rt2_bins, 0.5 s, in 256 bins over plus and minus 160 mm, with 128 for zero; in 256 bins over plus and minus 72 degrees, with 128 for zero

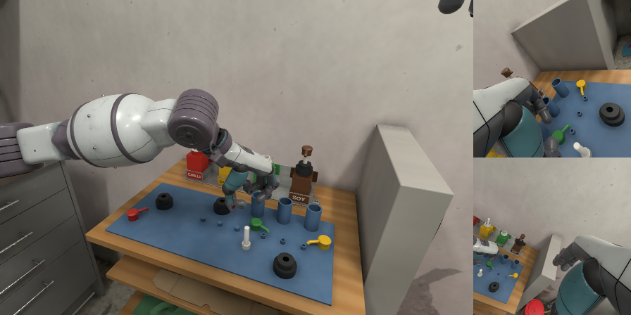R 520 -330 509, 0 0 -100, 100 0 0, 119, tips 21 -14 152, 30 130 154, 6 130 155. L 707 -84 109, 2 0 -100, -84 55 -2, 14, tips 24 -34 133, 26 -83 135, 9 -54 93. Camera 255 -270 472, 80 40 -44, 46 -89 2

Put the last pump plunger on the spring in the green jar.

0 128 128 128 128 128 128 0 128 128 128 128 128 128 128 128 128 111 124 111 128 129 127 225 128 128 128 128 128 128 128 128 128
